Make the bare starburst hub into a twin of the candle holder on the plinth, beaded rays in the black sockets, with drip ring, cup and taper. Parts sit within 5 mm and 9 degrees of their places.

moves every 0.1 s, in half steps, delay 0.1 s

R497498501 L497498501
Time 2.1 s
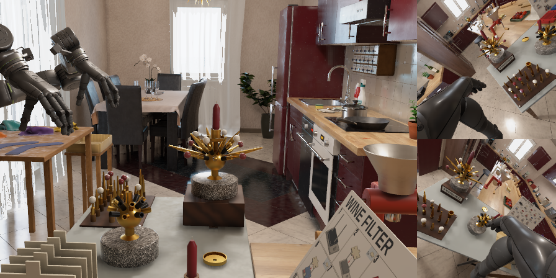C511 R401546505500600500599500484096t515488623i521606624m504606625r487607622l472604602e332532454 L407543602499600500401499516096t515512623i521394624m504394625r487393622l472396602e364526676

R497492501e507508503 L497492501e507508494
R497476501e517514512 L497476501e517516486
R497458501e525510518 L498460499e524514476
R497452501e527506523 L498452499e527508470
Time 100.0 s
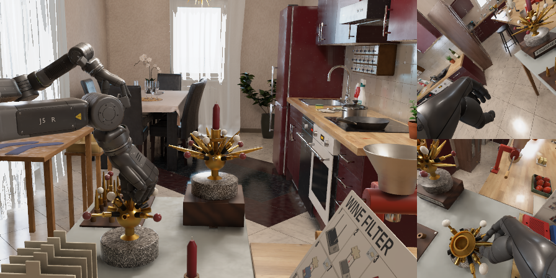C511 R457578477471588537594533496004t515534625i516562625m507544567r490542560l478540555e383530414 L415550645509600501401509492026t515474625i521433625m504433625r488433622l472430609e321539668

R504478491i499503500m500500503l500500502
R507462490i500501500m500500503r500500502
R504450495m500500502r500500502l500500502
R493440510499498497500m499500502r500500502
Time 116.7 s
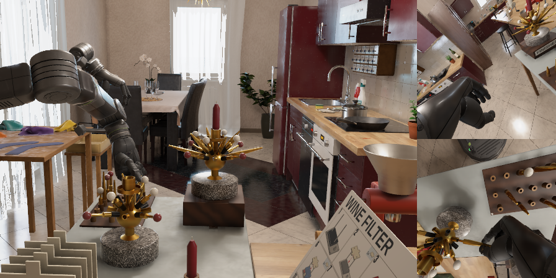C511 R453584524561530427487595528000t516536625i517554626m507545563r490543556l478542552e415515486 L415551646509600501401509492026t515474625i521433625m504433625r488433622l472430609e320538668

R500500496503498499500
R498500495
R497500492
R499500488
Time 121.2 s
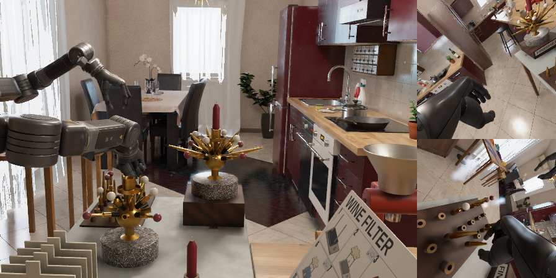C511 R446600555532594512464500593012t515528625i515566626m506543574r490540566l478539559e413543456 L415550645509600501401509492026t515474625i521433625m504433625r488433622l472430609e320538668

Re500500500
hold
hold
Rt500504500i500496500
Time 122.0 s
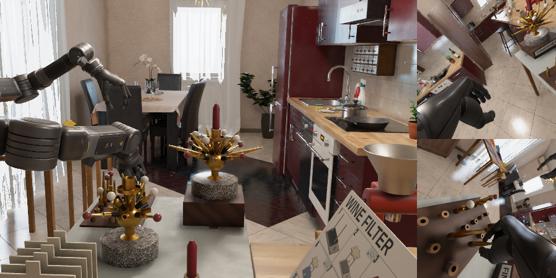C511 R446602555531594513464500593003t515534625i516559626m506544574r490540566l478539559e413544456 L415550645509600501401509492026t515474625i521433625m504433625r488433622l472430609e320538668

Rt500504500i500496500
Rt501505498i501494497
Rt502509497i502490496m500500497r500500497l501501498
R499498497
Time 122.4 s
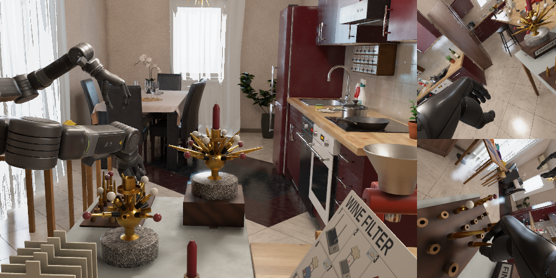C511 R446602555532594512465500594000t515535625i516557626m506544574r490540566l478539559e413544456 L415550645509600501401509492026t515474625i521433625m504433625r488433622l472430609e320538668

Rt500510497i501490497m500500497r500500497l501501497
Rm501500497r500500497
R499494497m501500497l500500498
R499484497t501510497m500500497r500500497l500500498
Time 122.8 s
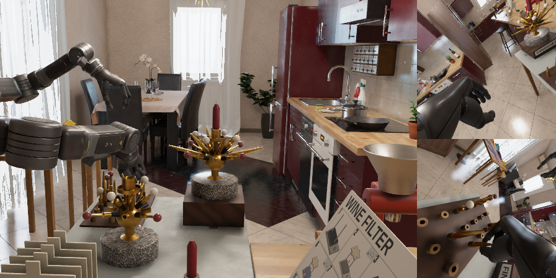C511 R446602555532594512465500594000t515536625i516557626m506544570r490540562l479540556e413544456 L415551645509600501401509492026t515474625i521433625m504433625r488433622l472430609e320538668

R499468497
R497448497m500500497r500501497l500501498
R496432494504500500500
R495424487514500498500
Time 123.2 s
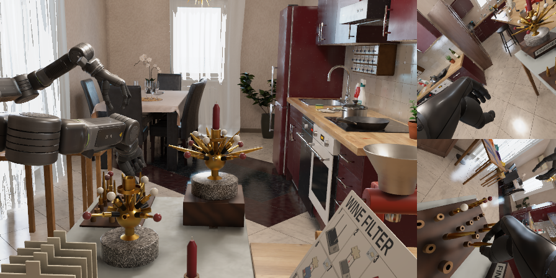C511 R446595555532594512465500594000t515536625i516557626m506544566r490541558l478541553e413542456 L415550645509600501401509492026t515474625i521433625m504433625r488433622l472430609e320538668

R492424479525500494500m500501498r500501499l500501498e482486448
R488438468532502492500
R486452463536502492500
R487466461537502490500
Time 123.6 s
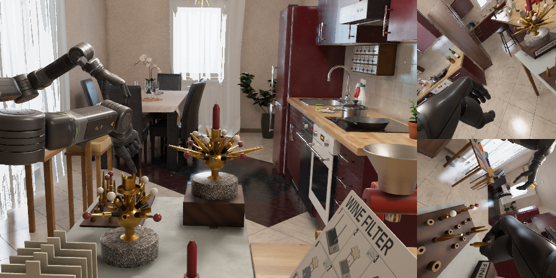C511 R444581551536589528465485592000t515536625i516557626m507545564r490542557l478542551e410539446 L415550645509600501401509492026t515474625i521433625m504433625r488433622l472430609e320538668

R488472459538500489500
R485478456538500489500
R483482451538502489500
R483484446537502486500
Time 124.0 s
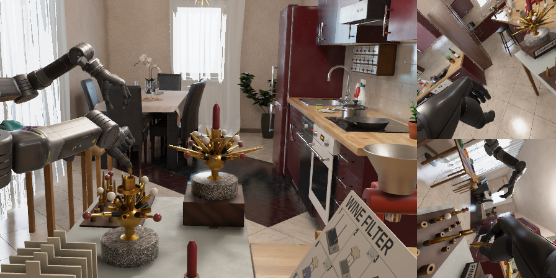C511 R442576544542576550464464586000t515536625i516557626m507545564r490542557l478542551e400546432 L415550645509600501401509492026t515474625i521433625m504433625r488433622l472430609e320538668

R481486441536502483500
R479490434532504482500
R479492429526504481500e420536449
R478492422519506478500e416518447
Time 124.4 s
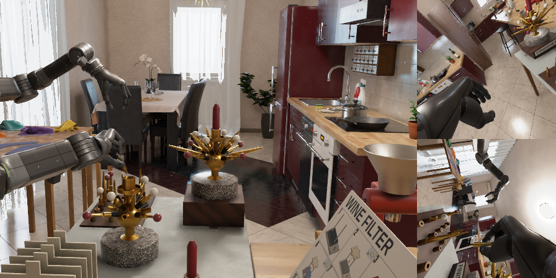C511 R438572532551557564461449577000t515536625i516557626m507545564r490542557l478542551e385556419 L415550645509600501401509492026t515474625i521433625m504433625r488433622l472430609e320538668

R477492415512506474500e415500446
R477496415504508476500e421480451
R484496429496508479500
R488496444490508482500
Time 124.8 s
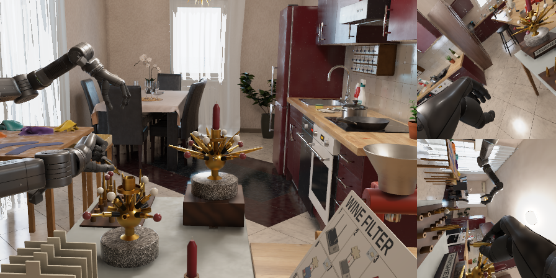C511 R435571515563543565457451575000t515536625i516557626m507545564r490542557l478542551e369557409 L415550645509600501401509492026t515474625i521433625m504433625r488433622l472430609e320538668

R489496451487506485500
R490498458488506488500
R491498465487506490500
R493498471486506492500e476474489
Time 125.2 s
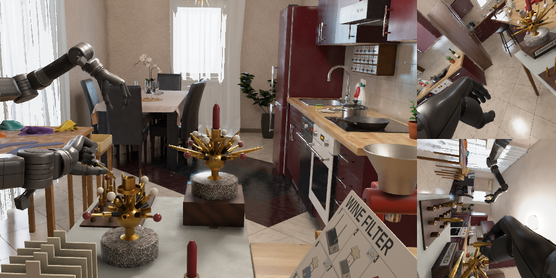C511 R433570506570542558456462581000t515536625i516557626m507545564r490542557l478542551e360547403 L415550645509600501401509492026t515474625i521433625m504433625r488433622l472430609e320538668

R494496473486506492500e475484491
R495498472484506491500e469496491
R494496464478508490500e459502488
R493496453471510487500e453508492
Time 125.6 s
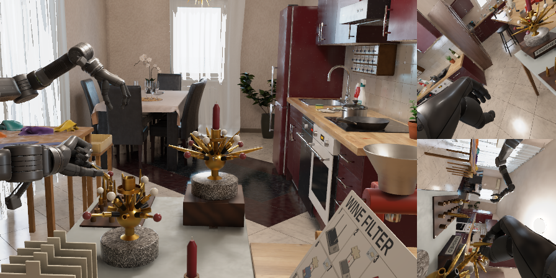C511 R432570500575543551457473586000t515536625i516557626m507545564r490542557l478542551e355544401 L415550645509600501401509492026t515474625i521433625m504433625r488433622l472430609e320538668

R495496443469512486500e446520493
R497496437469512486500e446530498
R503500440475510491500e455540502
R508506449485508495500e467538505
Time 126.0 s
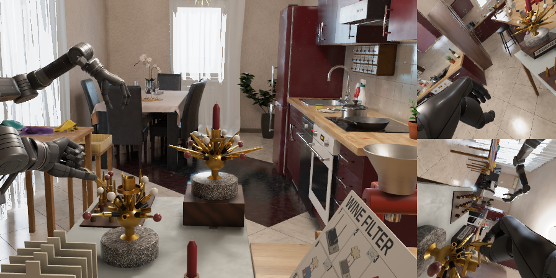C511 R431570488582545536462495592000t515536625i516557626m507545564r490542557l478542551e345548400 L415550645509600501401509492026t515474625i521433625m504433625r488433622l472430609e320538668

R514514469
R517516488
R512510499
R504504500498500499500
